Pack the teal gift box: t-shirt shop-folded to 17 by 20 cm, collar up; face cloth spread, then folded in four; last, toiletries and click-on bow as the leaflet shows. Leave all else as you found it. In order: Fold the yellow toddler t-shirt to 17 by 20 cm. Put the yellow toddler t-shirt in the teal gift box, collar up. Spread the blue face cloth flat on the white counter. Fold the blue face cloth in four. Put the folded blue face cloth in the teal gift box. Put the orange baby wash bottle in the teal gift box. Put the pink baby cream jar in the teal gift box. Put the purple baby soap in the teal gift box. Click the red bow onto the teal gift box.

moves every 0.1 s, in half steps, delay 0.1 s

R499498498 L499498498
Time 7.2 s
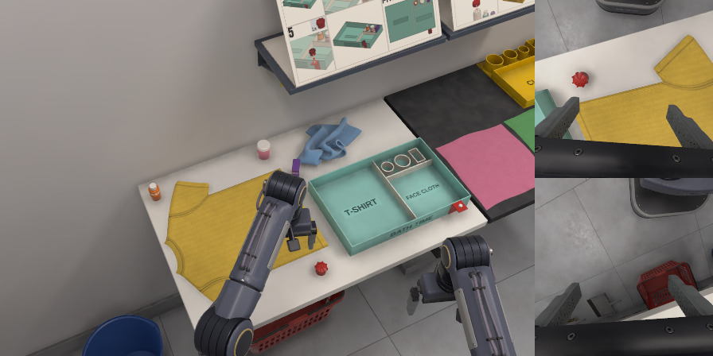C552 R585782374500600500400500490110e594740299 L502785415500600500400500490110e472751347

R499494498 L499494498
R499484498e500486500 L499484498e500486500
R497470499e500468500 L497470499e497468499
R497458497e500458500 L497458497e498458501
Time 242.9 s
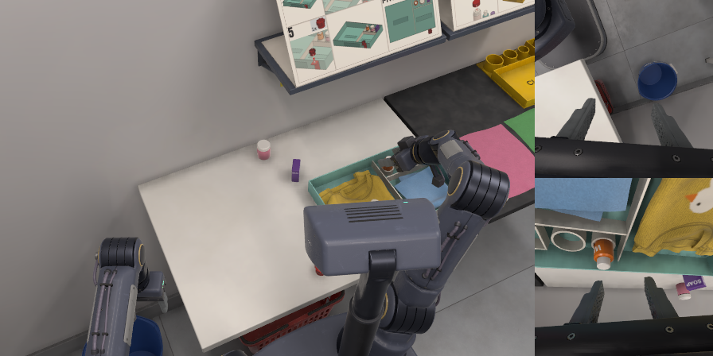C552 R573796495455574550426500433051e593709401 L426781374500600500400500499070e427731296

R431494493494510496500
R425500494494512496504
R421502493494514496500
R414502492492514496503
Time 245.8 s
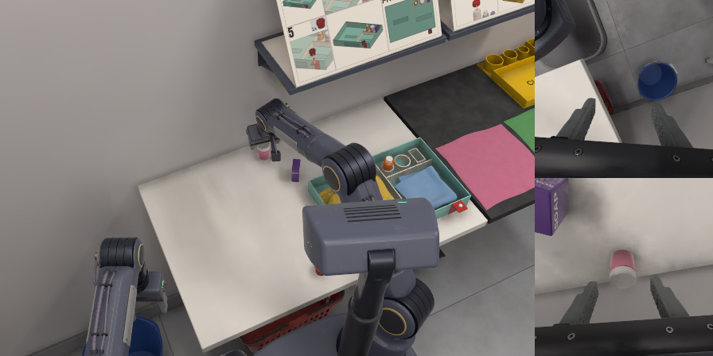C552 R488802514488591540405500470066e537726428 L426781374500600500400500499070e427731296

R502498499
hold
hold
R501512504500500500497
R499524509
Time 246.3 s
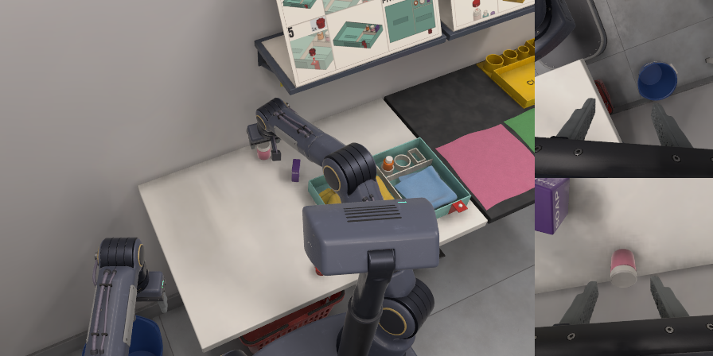C552 R488802515488591540405500470066e537726428 L426781374500600500400500499070e427731296

R498528511
R498528511
R500526511501500502495
R500524511501500502492
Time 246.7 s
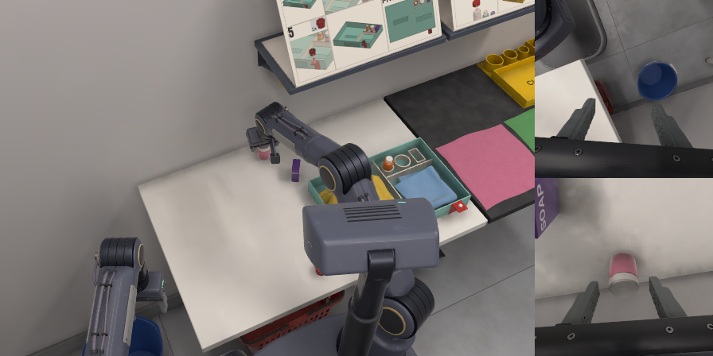C552 R487809517488591540405500470058e535730431 L426781374500600500400500499070e427731296

R498524511
R497522510
R500514504
hold
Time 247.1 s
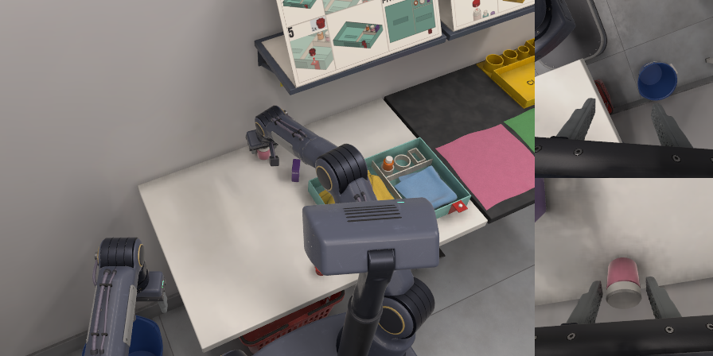C552 R487814520487591540405500470055e533733433 L426781374500600500400500499070e427731296

hold
R502498499500500500460
R502498499500500500460
R502498499500500500460
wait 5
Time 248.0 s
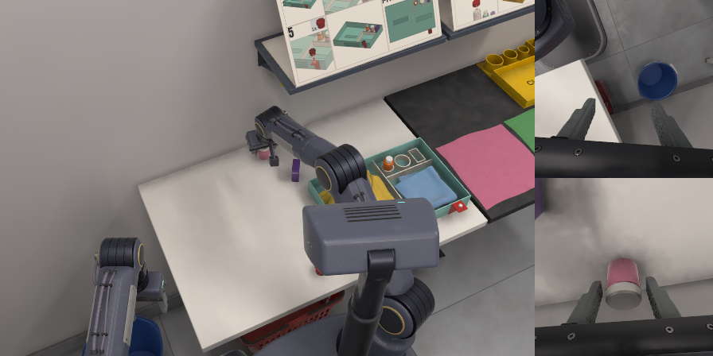C552 R486814520488591540405500470055e533734434 L426781374500600500400500499070e427731296

R504498499500500500460
R504498499500500500460
hold
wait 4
R501488497
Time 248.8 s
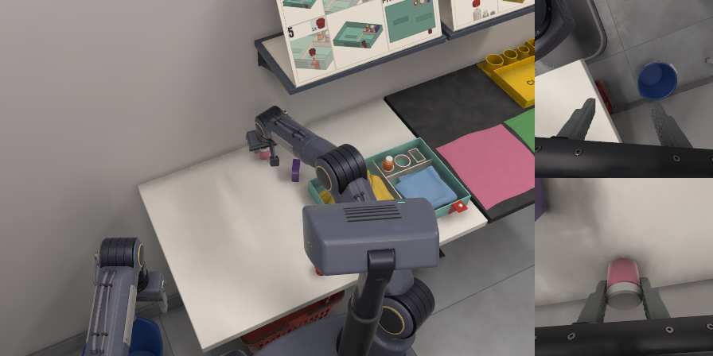C552 R487814520488591540405500470039e533734434 L426781374500600500400500499070e427731296

R502478495
R504472492
R505472490
R506472483503498501500
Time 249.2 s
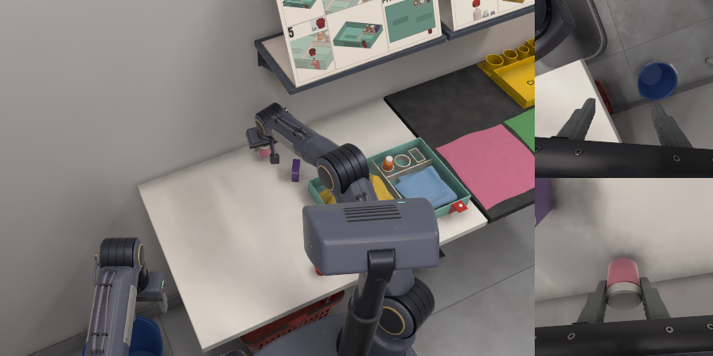C552 R487810519488591540405500470039e534732433 L426781374500600500400500499070e427731296

R510470475503496501500
R514468463
R517468453502496499500
R521468447502494499500
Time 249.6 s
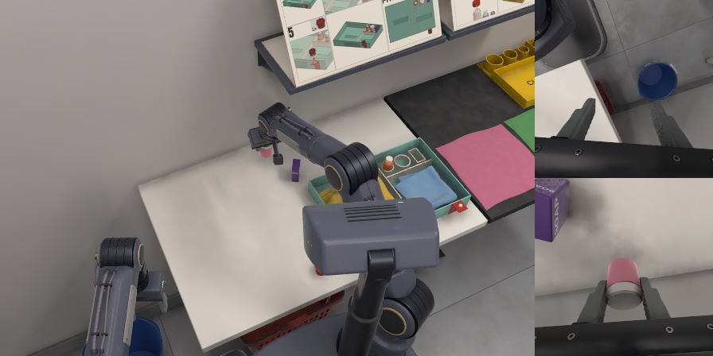C552 R489803512486590541405500468039e538726428 L426781374500600500400500499070e427731296

R522472445501496502500
R524476444501496502500
R527478445503494501500
R532484450500492500500
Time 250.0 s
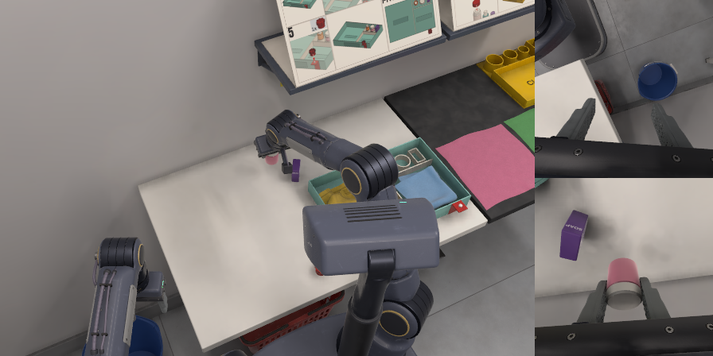C552 R494798500484589542407500464039e545716418 L426781374500600500400500499070e427731296

R540488453497490499500
R552488455497488499500
R564488459497488499500
R576490463497486499500
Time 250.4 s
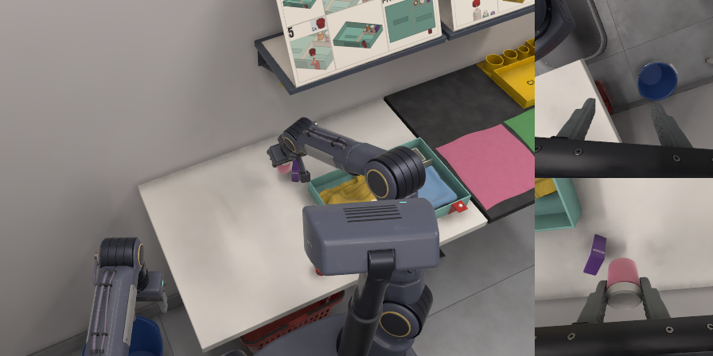C552 R503795490481590540410500457039e556710411 L426781374500600500400500499070e427731296

R580492468497486499500
R582492474497488499500
R582494480499488498500
R580496492499488498500
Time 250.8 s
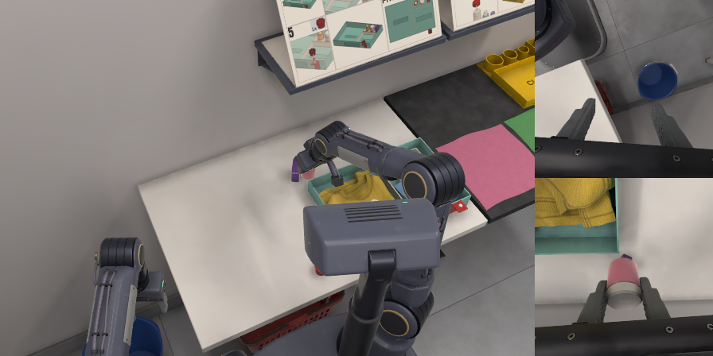C552 R520793484478590537415500448039e572707405 L426781374500600500400500499070e427731296

R571496501497488499500
R570498510497486499500
R568498517500486500500
R572498522500486500500
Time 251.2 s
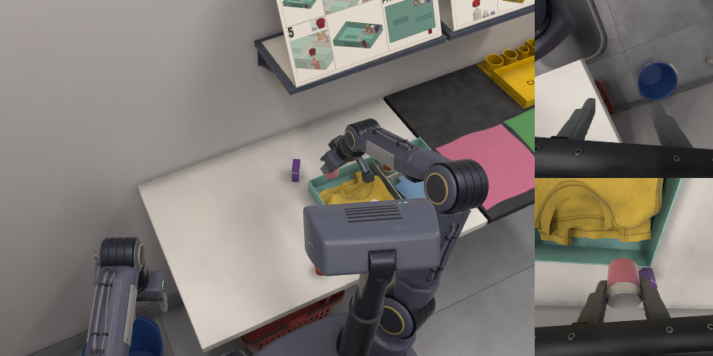C552 R536793485475591533421500439039e582707402 L426781374500600500400500499070e427731296

R576498525500486500500
R579498528502486499500
R584500531502486499500
R584500531500486500500
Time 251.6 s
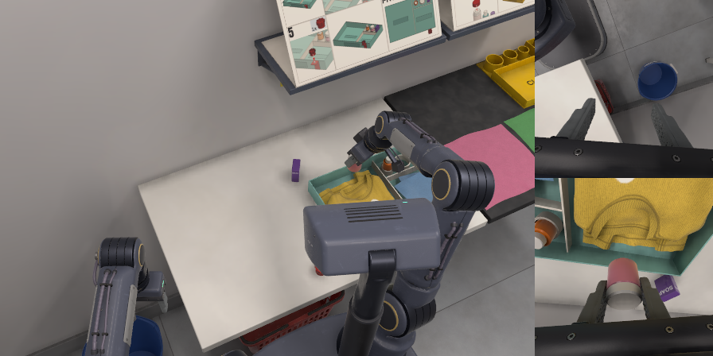C552 R553793491471591531428500431039e586708403 L426781374500600500400500499070e427731296

R581498529500486500500
R577498529500486500500
R577498529502486499500
R570500527502486499500
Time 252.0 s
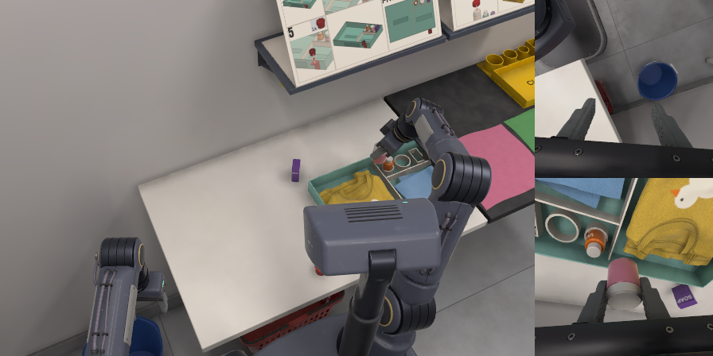C552 R570793498468591527435500424039e587710409 L426781374500600500400500499070e427731296

R563498526500486500500
R553498521500486500500
R545500517502486499500
R538510516502490499500
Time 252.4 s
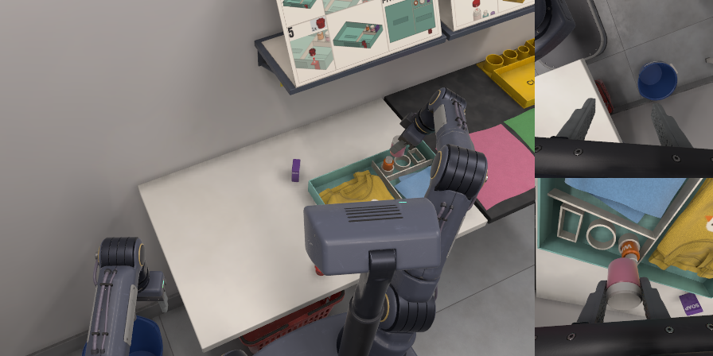C552 R583793504465591524444500417039e588714417 L426781374500600500400500499070e427731296

R529518515500492500500e498520535
R522526513500494500500
R515530512500494500500
R508526505
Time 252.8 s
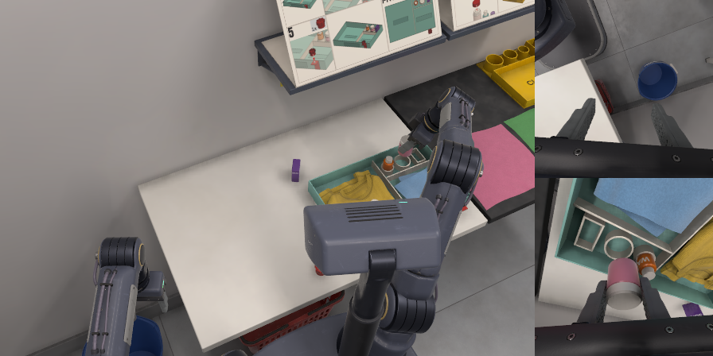C552 R589798508463591521450500414039e589719423 L426781374500600500400500499070e427731296

R502522499
R501520497
R501518497
R499516498
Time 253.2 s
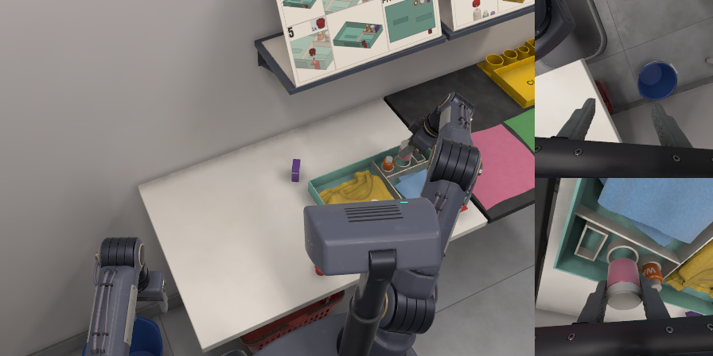C552 R590803508463591521450500413039e589721426 L426781374500600500400500499070e427731296

R499512498
R499506498
hold
hold
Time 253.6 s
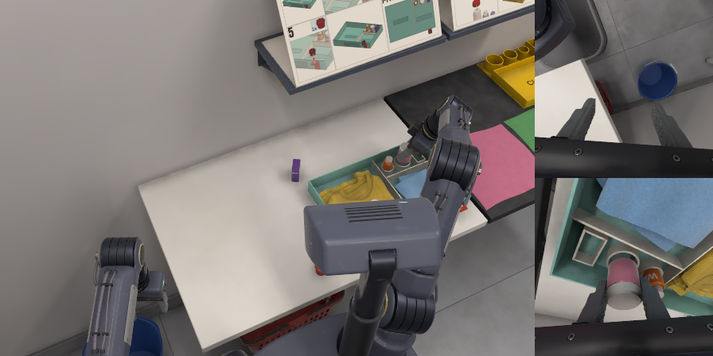C552 R590806508463591521450500413039e589721427 L426781374500600500400500499070e427731296

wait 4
R499498498
hold
hold
hold
R499500498
R499504498
R499506498
R499506498
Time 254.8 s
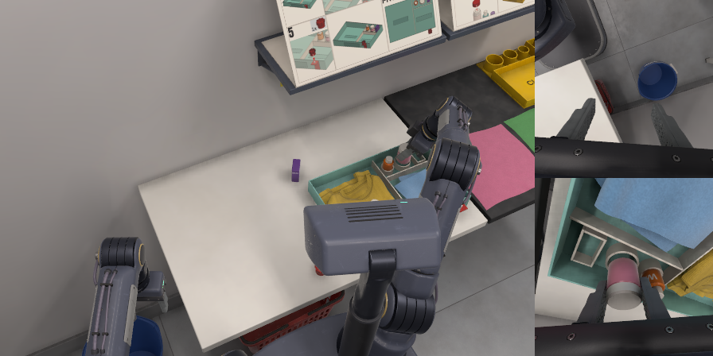C552 R589807508463591521450500413039e589722427 L426781374500600500400500499070e427731296

R499508498
R499510498
R501510497
R502510499
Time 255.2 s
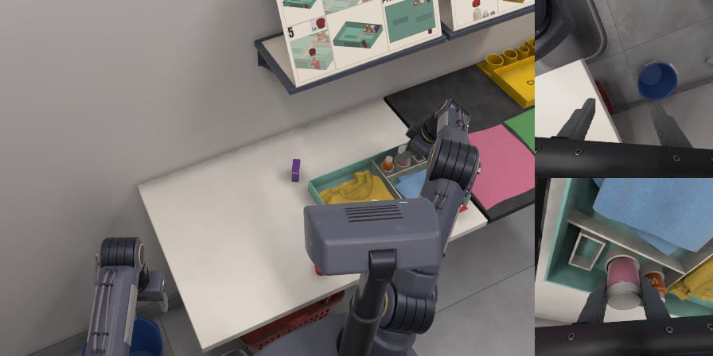C552 R589809508463591521450500413039e589722428 L426781374500600500400500499070e427731296

R502508499
R501508497
R501508497
R499506498
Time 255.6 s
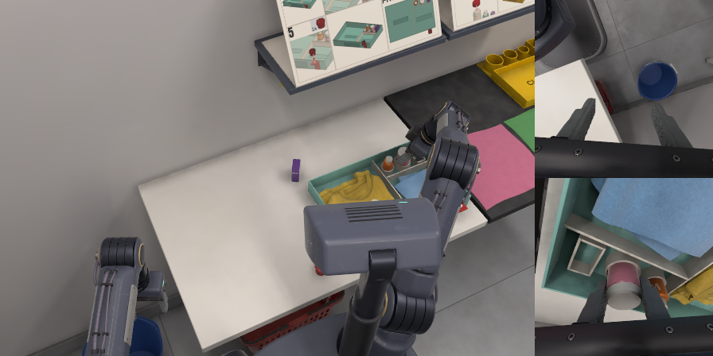C552 R589811508463591521450500413039e590723429 L426781374500600500400500499070e427731296

R499506498
R499506498
hold
hold
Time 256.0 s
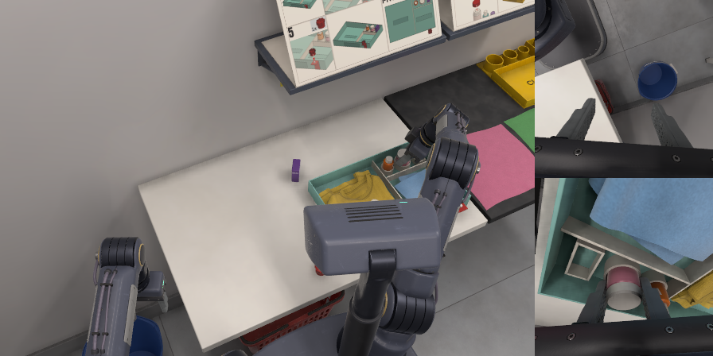C552 R589813508463591521450500413039e590723429 L426781374500600500400500499070e427731296

hold
R502498499500500500510
R502498499500500500506
hold
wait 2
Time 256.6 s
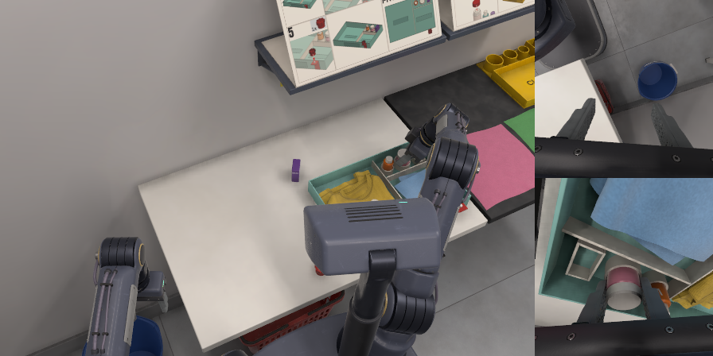C552 R589813508463591521450500413039e590724430 L426781374500600500400500499070e427731296

hold
R502490495
R510476492
R515464490
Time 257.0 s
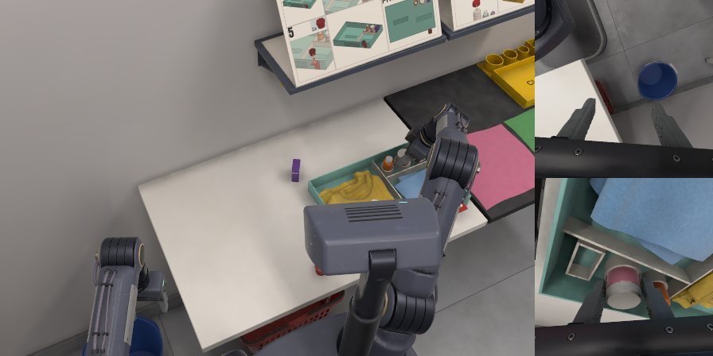C552 R589812508463591521450500413045e590723429 L426781374500600500400500499070e427731296

R517460489
R515460490
R515462490
R512470491
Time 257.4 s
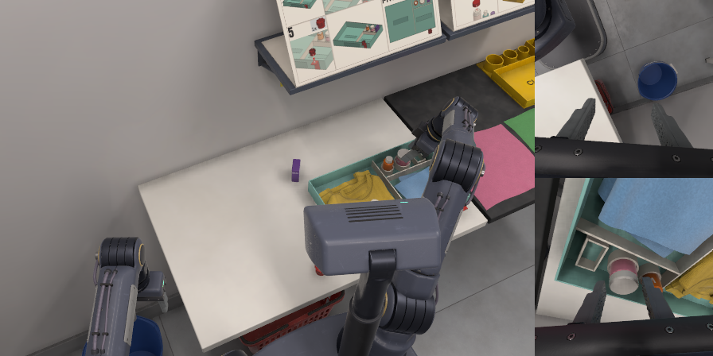C552 R593804506463591521450500413045e591721425 L426781374500600500400500499070e427731296

hold
R501496497
hold
hold
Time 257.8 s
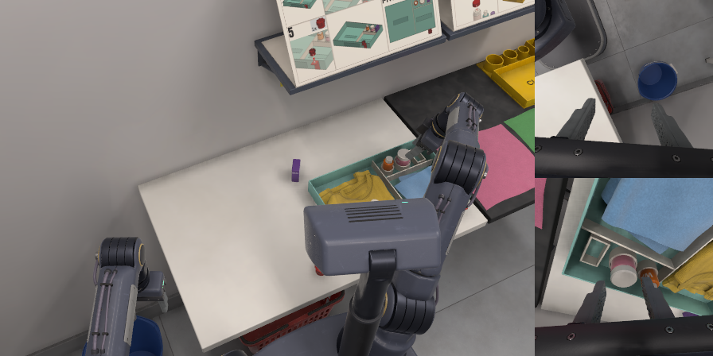C552 R594801505463591521450500413045e591720424 L426781374500600500400500499070e427731296

R477490489499510498500
R453480481499522498500
R440476477499526498500
R440482477497526497500
